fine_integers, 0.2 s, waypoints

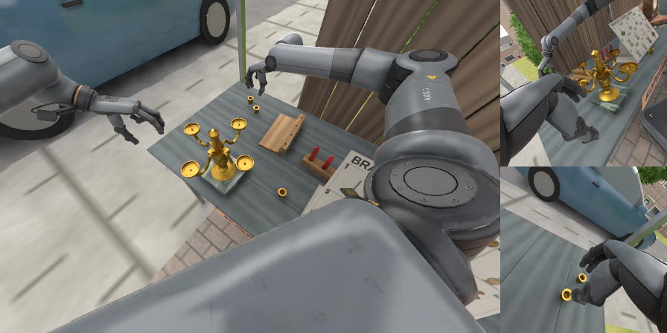R 714 -305 142, 3 9 -100, 95 32 6, 46, tips 17 16 123, 26 78 124, 6 78 124, -13 40 67. L 553 129 205, -26 -19 -95, 0 98 -20, 67, tips 17 -5 124, 27 -88 125, 6 -88 125, -13 -41 67. Base. Head -23 59. Camera 113 -26 591, 47 -20 -86, -39 -92 0
71423,-30486,14156,-18115,-25295,-1478,4554,1702,1596,12316,2641,7827,12433,560,7774,12430,-1310,4022,6685,55301,12886,20477,-383,-28643,2832,6713,1683,-462,12372,2734,-8823,12501,560,-8828,12472,-1313,-4055,6666,0,0,0,-4000,10323

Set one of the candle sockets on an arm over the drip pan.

74856,-31231,12327,-20416,-23823,-1015,4613,1709,1548,12321,2652,7838,12430,560,7804,12436,-1312,4023,6702,55278,12814,20540,-389,-28704,2842,6739,1715,-458,12377,2703,-8844,12500,560,-8814,12473,-1315,-4054,6676,6,0,0,-3998,10323
